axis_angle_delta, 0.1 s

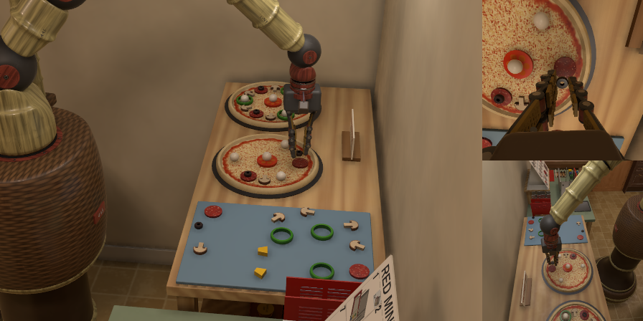R 638 328 75, 0 -1 -100, 97 23 0, 19. Base. Camera 827 -1168 1042, -19 81 -56, 97 22 0

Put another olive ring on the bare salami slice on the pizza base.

position: 0.0 1.4 -1.6; rotation: 0.14 -0.08 -0.99 3.6; gripper: 1.9
base: 0.0 0.0 0.0
